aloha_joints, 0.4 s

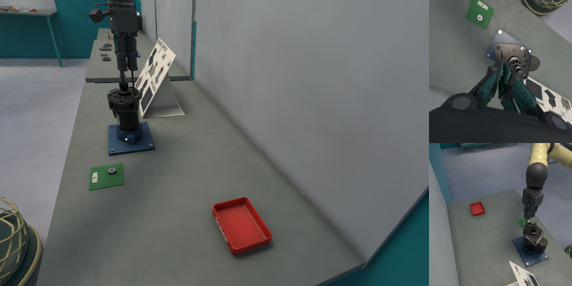R joints 125 45 70 95 -65 -95 -138, 745 -241 279, -1 -1 -100, -8 100 0, 4. Torso joints 480. Base. Camera 608 -959 464, 47 70 -53, 86 -50 9
[2.184, 0.786, 1.226, 1.666, -1.137, -1.651, -2.403, 0.04, 0.480, 0.000, 0.000, 0.000]

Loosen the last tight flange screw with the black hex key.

[2.218, 0.796, 1.199, 1.696, -1.114, -1.641, -2.032, 0.00, 0.481, 0.000, 0.000, 0.000]
